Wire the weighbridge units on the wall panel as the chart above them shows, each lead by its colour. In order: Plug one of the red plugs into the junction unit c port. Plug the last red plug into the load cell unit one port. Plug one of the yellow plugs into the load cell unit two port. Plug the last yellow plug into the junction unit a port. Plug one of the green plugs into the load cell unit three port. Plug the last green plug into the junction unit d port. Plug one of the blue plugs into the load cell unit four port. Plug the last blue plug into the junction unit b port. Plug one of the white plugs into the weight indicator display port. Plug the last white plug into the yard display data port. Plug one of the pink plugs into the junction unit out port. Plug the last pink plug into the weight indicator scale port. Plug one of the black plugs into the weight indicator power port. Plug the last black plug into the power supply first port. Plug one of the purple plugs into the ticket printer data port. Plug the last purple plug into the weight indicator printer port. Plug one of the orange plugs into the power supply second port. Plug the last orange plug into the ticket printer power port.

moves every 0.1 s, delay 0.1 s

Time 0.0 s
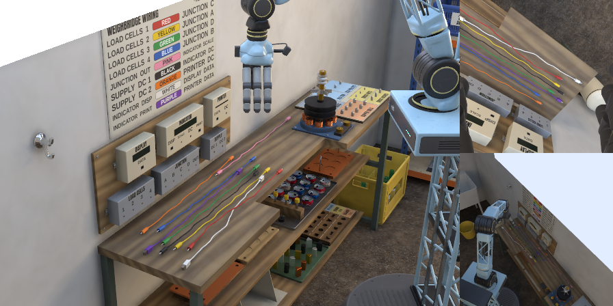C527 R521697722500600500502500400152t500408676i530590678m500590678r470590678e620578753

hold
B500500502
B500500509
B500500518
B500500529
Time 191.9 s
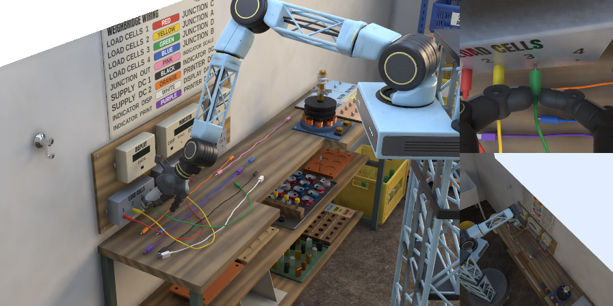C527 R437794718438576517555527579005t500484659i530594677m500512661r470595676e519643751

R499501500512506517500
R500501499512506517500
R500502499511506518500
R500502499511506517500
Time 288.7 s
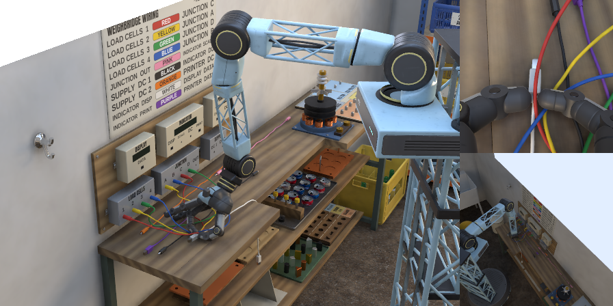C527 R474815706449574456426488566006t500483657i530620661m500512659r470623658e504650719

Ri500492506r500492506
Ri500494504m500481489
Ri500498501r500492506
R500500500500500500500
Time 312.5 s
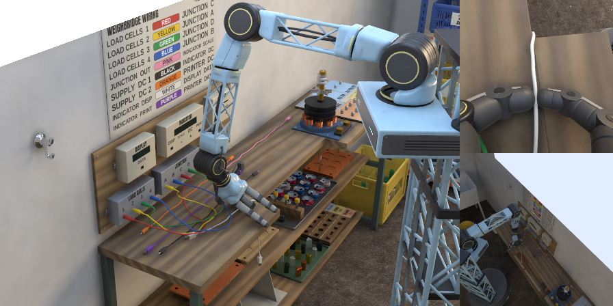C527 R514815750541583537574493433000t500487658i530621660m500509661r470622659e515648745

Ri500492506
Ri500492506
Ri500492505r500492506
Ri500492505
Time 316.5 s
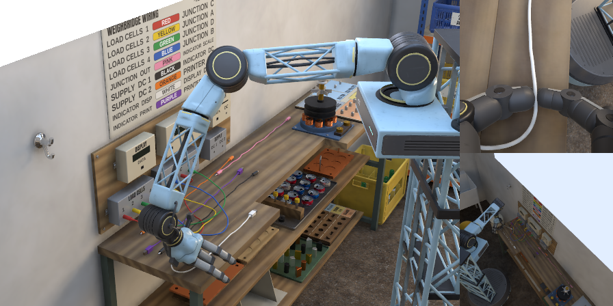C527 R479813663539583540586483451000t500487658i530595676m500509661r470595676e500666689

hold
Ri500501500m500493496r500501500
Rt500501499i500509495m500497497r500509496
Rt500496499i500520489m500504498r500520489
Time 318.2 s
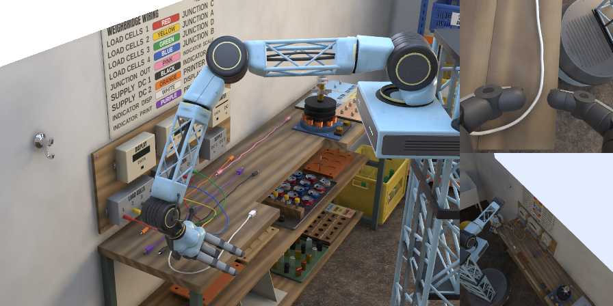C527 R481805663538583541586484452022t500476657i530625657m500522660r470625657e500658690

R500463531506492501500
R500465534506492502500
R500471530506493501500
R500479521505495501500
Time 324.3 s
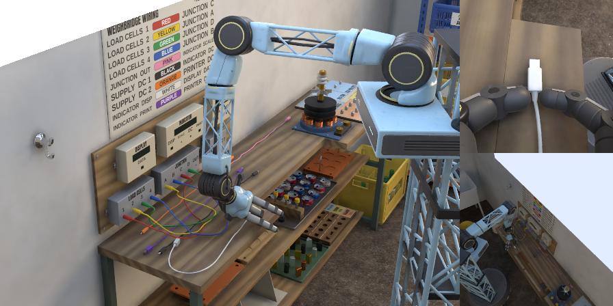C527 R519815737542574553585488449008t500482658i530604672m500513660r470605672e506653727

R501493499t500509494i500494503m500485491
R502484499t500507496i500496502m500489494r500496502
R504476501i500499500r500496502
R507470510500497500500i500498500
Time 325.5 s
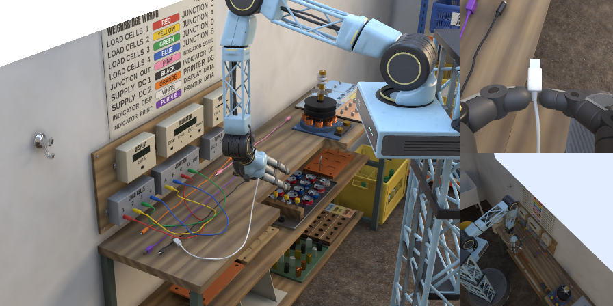C527 R528790764527575560595489471008t500481658i530595677m500513660r470596676e516624738

R514475548500489501500t500511494m500483490
R515475548500490501500t500512492m500481488e524474523
R515475548501490501500t500514492i500501500m500479487e525475523
R515474547502491501500t500515491m500477485e525476521
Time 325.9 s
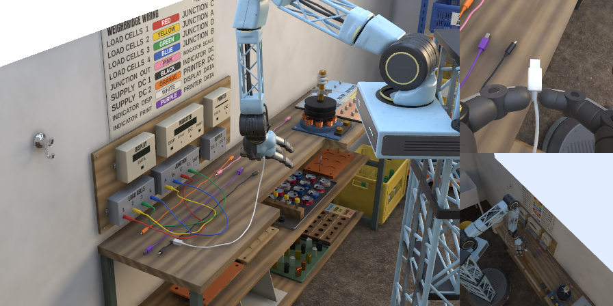C527 R533780784517576563598490486008t500481658i530593677m500513660r470595677e524613745

R515473546503492501500e526477519
R516472546503492500500t500515490
R517472546504492500500
R517472546504493501500
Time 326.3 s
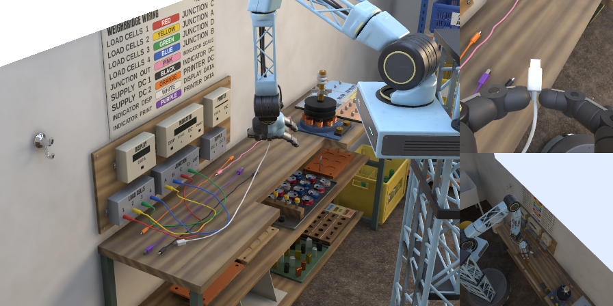C527 R539769803508574567600491497008t500481659i530595677m500513660r470594677e535603754

R516473545504493501500
R516472545503493501500
R517472545503493500500
R517472546504493501500
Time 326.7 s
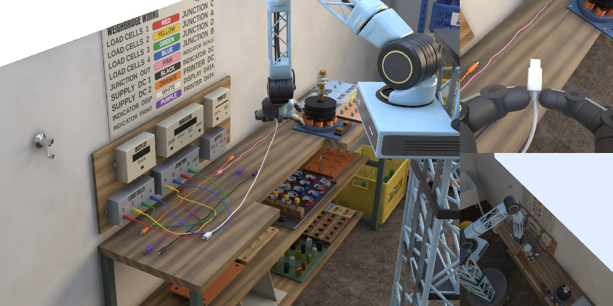C527 R546758822501571571599492507008t500481659i530595677m500513660r470594677e547595761

R516472546504492501500
R517473546504492501500
R517472546503492500500
R517472545503493501500
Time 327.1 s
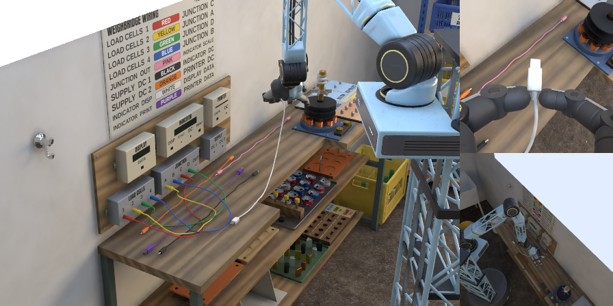C527 R552747841493567574598492517008t500481659i530595677m500513660r470594677e560587767

R516471546504493501500
R516473544504493501500
R515475542503493501500t500514491i500499500m500480488
R512480533502494501500t500515490m500479487
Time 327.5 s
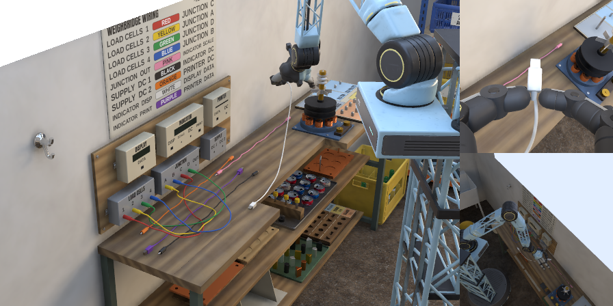C527 R559735859485563576596491526008t500481659i530595677m500513660r470594677e575582772

R509485524502496501500m500478486
R504492512i500501500
R501497504501499500500t500513492i500499500m500483490r500499500
Rt500509494i500497501m500488493r500497501
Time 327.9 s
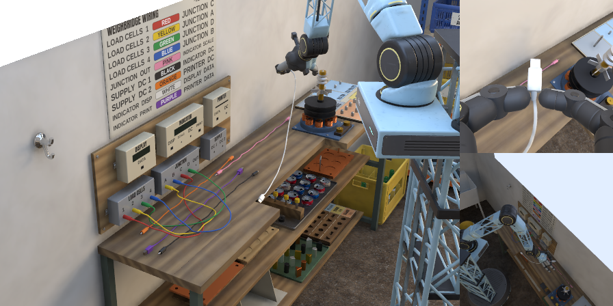C527 R562729870480562576594491532008t500481659i530594677m500513660r470594677e584580775

Rt500508495i500498501m500490495
Ri500501500r500500499
Rr500501499
hold
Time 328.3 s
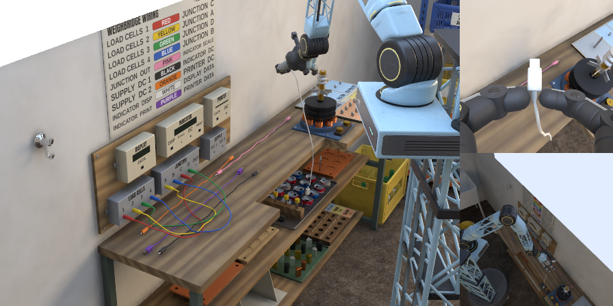C527 R562729870480561577594491532008t500481658i530593677m500513661r470592677e584580775

hold
hold
hold
hold
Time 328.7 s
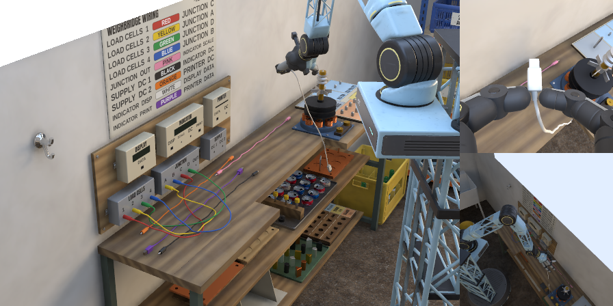C527 R562729870480561577594491532008t500482658i530593677m500513661r470593676e584580775

hold
hold
hold
hold
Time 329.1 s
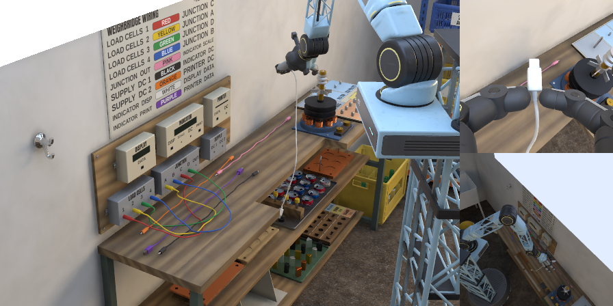C527 R562729870480561577594491532008t500482658i530593677m500513661r470593676e584580775

hold
hold
hold
hold
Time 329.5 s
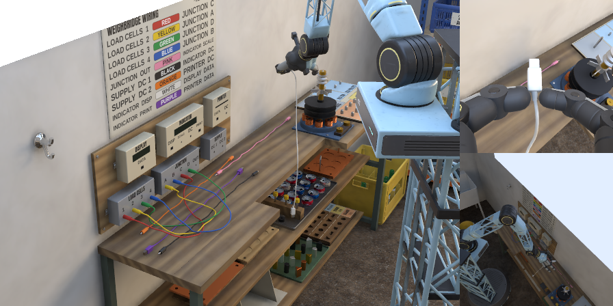C527 R562729870480561577594491532008t500482658i530593677m500513661r470593676e584580775

hold
hold
hold
hold
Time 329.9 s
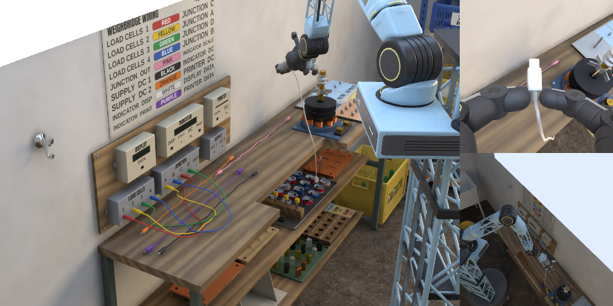C527 R562729870480561577594491532008t500482658i530593677m500513661r470593676e584580775

hold
hold
hold
hold
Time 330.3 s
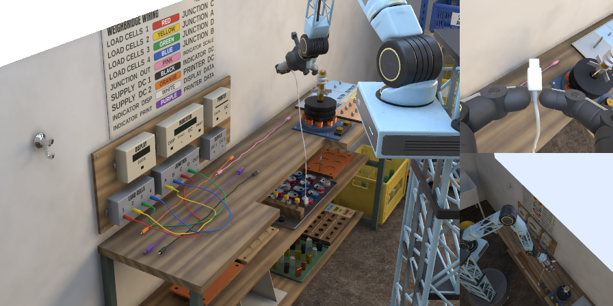C527 R562729870480561577594491532008t500482658i530593677m500513661r470593676e584580775

hold
hold
hold
hold
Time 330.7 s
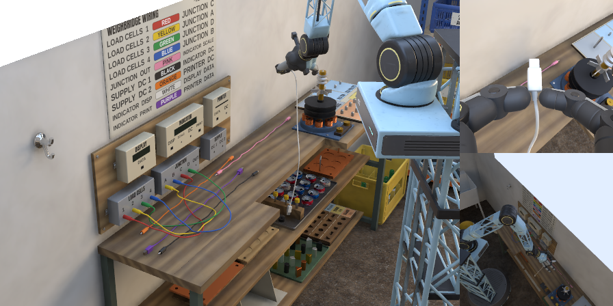C527 R562729870480561577594491532008t500482658i530593677m500513661r470593676e584580775

hold
hold
hold
hold
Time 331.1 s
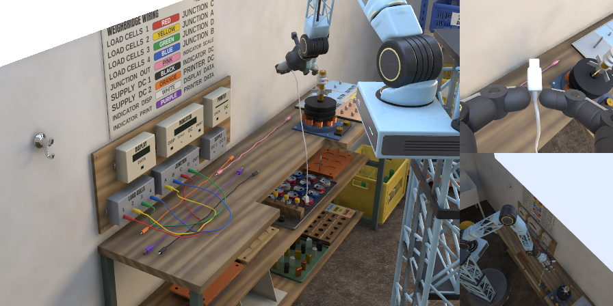C527 R562729870480561577594491532008t500482658i530593677m500513661r470593676e584580775

hold
hold
hold
hold
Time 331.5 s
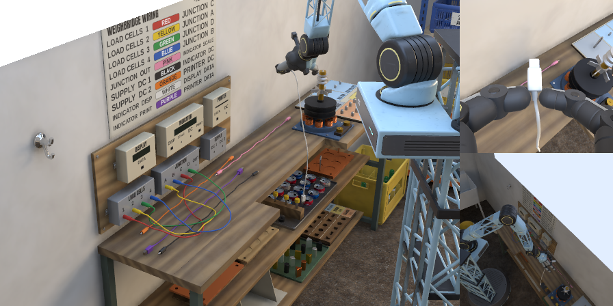C527 R562729870480561577594491532008t500482658i530593677m500513661r470593676e584580775

hold
hold
hold
hold
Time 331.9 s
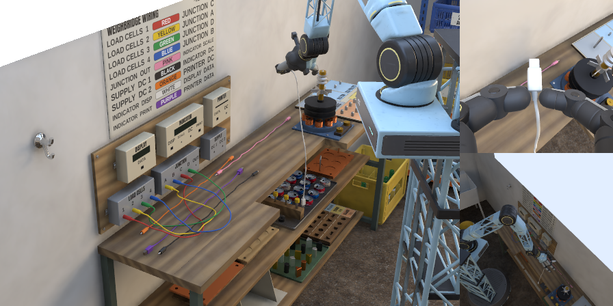C527 R562729870480561577594491532008t500482658i530593677m500513661r470593676e584580775

hold
hold
hold
R499487500501498501500i500501499m500488493r500502500
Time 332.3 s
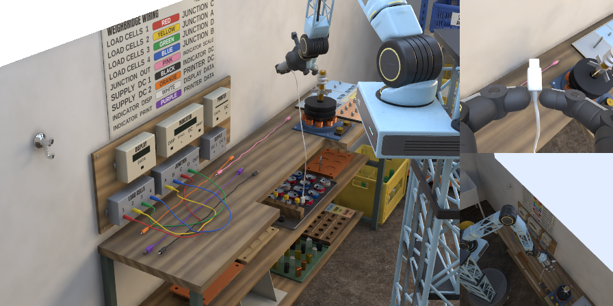C527 R562729870480561577594491532008t500482658i530593677m500513661r470593676e584580775

R497474499502496501500t500508495m500487492
R497460499503494502500t500509494m500486491
R495455497504493502500t500508495m500487492
R495452498504492502500t500509494m500486491
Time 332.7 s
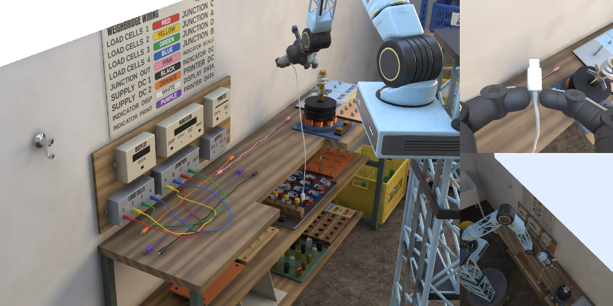C527 R561720870476559577593491536008t500482658i530594676m500513661r470595676e589574771

R494452498504492502500t500511493m500483489
R494453497504492503500t500509494i500499500m500486491r500499500
R492455496504491503500t500509495m500486492
R490457494504491503500t500509494m500486491e520479479
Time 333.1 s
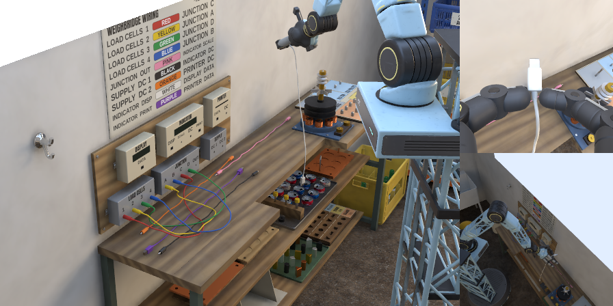C527 R559701868466554577589491545008t500482658i530594676m500513661r470595676e599563763

R488459493504491503500t500511493i500501500m500483489
R486462490504491503500i500500501m500484490
R486464490504491503500t500509494m500486491
R485466489503491503500t500509495m500486492r500499500
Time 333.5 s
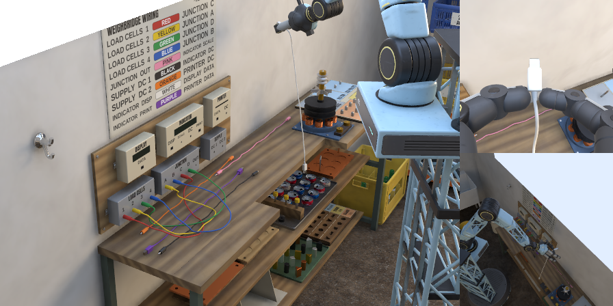C527 R554684865455548575583491555008t500482658i530594676m500513661r470594676e606555754

R483466488503491503500t500509494m500486491r500500501
R482468487503490503500t500509495m500486492
R482469486504490503500t500510494i500501499m500484490r500501500
R483473486503490503500t500509494m500486491
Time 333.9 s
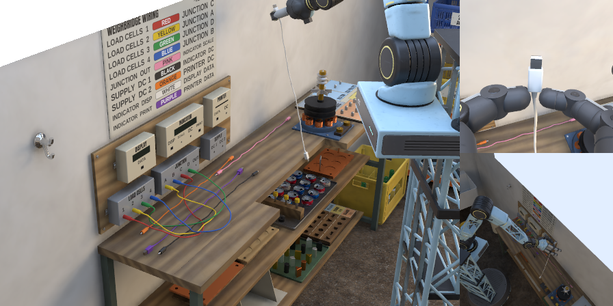C527 R547671860444543571576492565008t500482658i530593677m500513661r470594677e612549747

R482479483503490503500t500509495i500500499m500486492
R484492482502491503500t500510494m500484490
R487506481501492502500t500509494m500486491
R489516482500493501500t500511493i500501500m500483489
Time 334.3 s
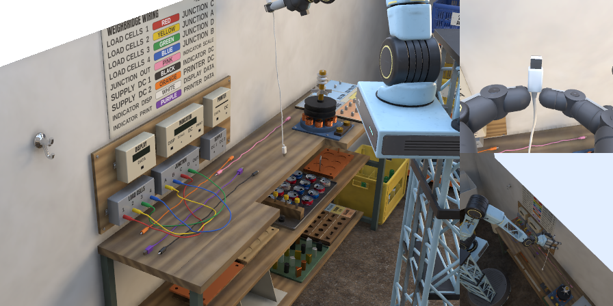C527 R540662854434538565567491573008t500482658i530593676m500513661r470594677e615547742

R490518482500494500500t500508495i500500501m500487492r500499500
R490519480499494499500
R489520477499495499500
R488523475498496498500i500500499r500501500
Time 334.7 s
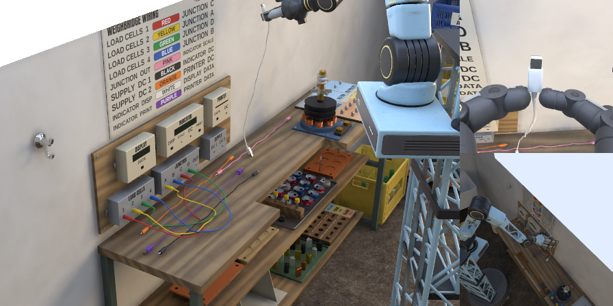C527 R536669846429538559561491579008t500482658i530594677m500513661r470593677e614548746

R487525472498496497500
R487525470497497496500
R487525469497497496500
R487525470497497495500
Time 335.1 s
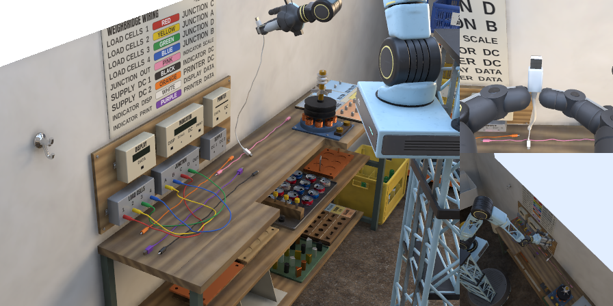C527 R531679835427542554556491582008t500482658i530593676m500513661r470595677e610550748

R487525471497497495500
R489522475497498496500
R492518479498498497500
R495510488
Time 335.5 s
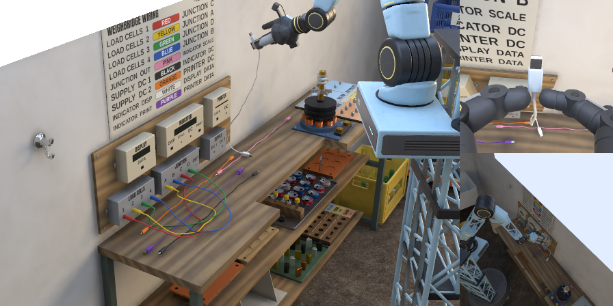C527 R526689823428548550553491585008t500482658i530594676m500513661r470595677e605551749

hold
hold
hold
hold
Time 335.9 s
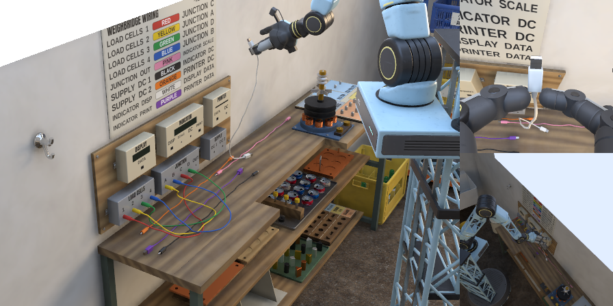C527 R525691820428550549552491585008t500482658i530594676m500513661r470595677e604552749

hold
hold
hold
hold
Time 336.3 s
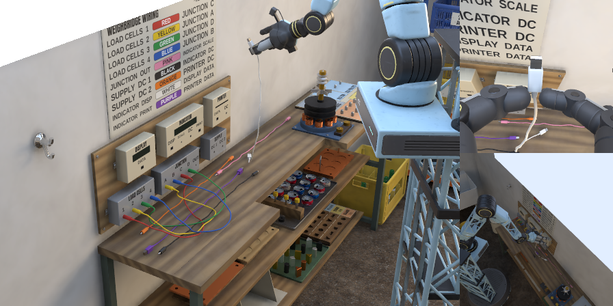C527 R525691820428550549552491585008t500482658i530594676m500513661r470595677e604552749

hold
hold
hold
hold
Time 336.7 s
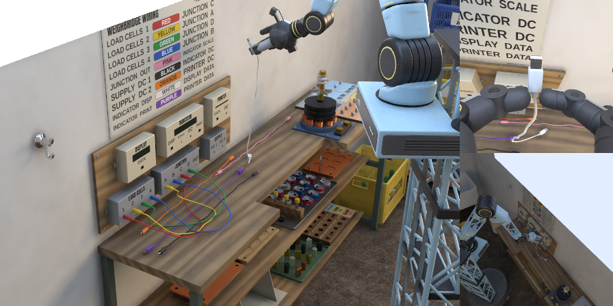C527 R525691820428550549552491585008t500482658i530594676m500513661r470595677e604552749

hold
hold
hold
hold
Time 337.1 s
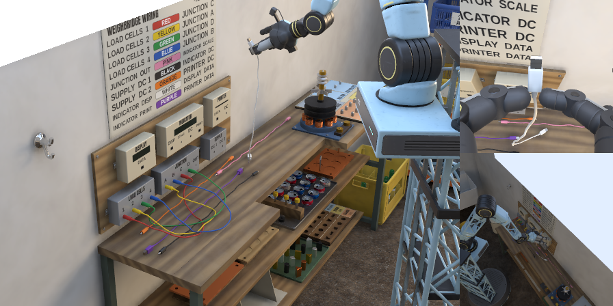C527 R525691820428550549552491585008t500482658i530594676m500513661r470595677e604552749

hold
hold
R509500494
R518501488
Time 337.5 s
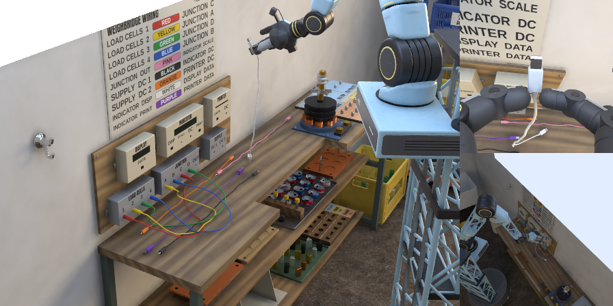C527 R525691820428550549552491585008t500482658i530594676m500513661r470595677e604552749

R522506481
R519513477499499499500
R508528473499497497500t500509495i500501500m500485491
R497539471499496496500i500500501m500486491
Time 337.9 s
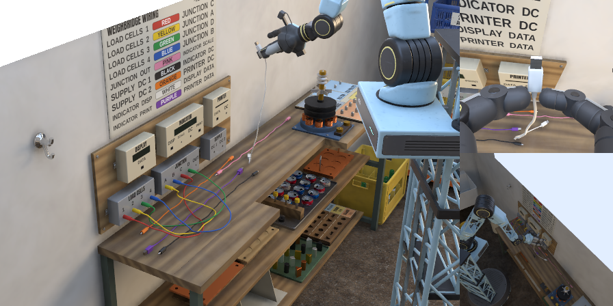C527 R531693815428550549552491585008t500482658i530594676m500513661r470595677e606551749

R490546469499496496500m500485491
R488547470498496496500m500486491r500499500
R488547470498496496500m500485491
R489546470498496496500t500508495m500487492
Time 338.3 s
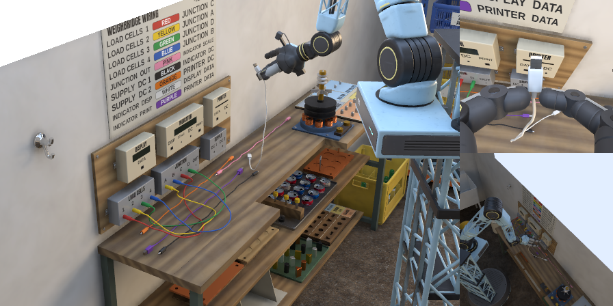C527 R530711802428555543546490588008t500482658i530594677m500513661r470594677e597560759

R489546469499496496500r500501499
R490546469499496496500
R491545467499496496500
R493544466499497497500
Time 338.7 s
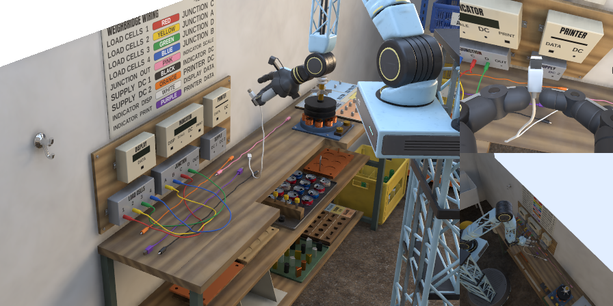C527 R525730789429559538540489591008t500482658i530594677m500513661r470594676e583574770

R494543464499497497500
R495542463498496496500
R497540461498496496500
R499539460499496496500
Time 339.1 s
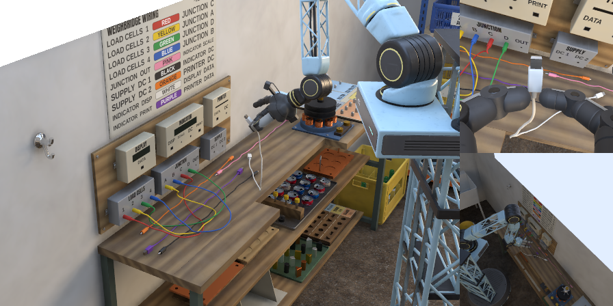C527 R523748775430563534535489593008t500482658i530594677m500513661r470594676e569592777

R500539459499496496500
R499539459499496496500
R499540461498496496500
R498541461498496496500
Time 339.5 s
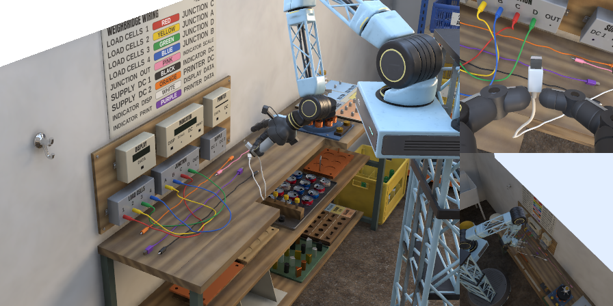C527 R522764759432567529529489595008t500482658i530594677m500513661r470594676e555610779

R496542463499496496500
R495543464499496496500
R495545467499496496500
R496546469498496496500
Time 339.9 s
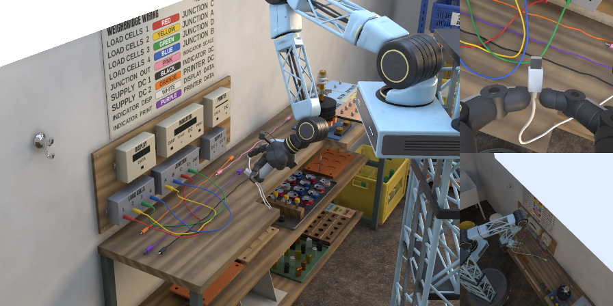C527 R521781744434571524523489597008t500482658i530594677m500513661r470594676e542631776

R496546472498496496500t500510494i500501499m500484489
R495544475499497496500t500512493m500481488
R496541480499497497500t500513492m500479486e484540486
R498536486t500515491m500476484e488535489
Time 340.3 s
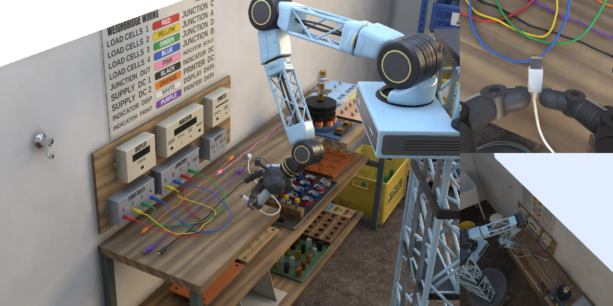C527 R519800732437575520518489598008t500482658i530594676m500513661r470594676e534650772

R500530493t500517489m500474481e494529494
R500524497t500516490i500499501m500475482
R500514500t500513492i500497502m500480487r500497502
R501510501498500499500t500512493i500497501m500482488r500494503
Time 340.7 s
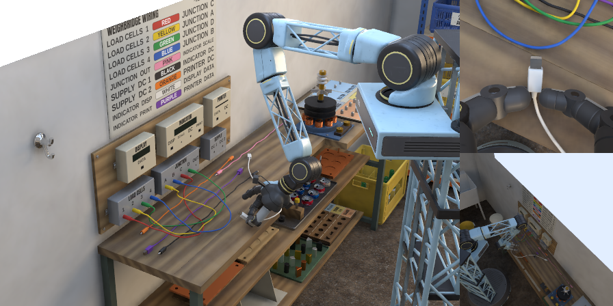C527 R518812728437576519516488598008t500482659i530595676m500513661r470598674e530662768

Rt500513492i500499500m500479486r500494503
Rt500515490m500477484r500495503
Rt500517489i500502499m500474482
Rt500509495i500501500m500486492r500498501
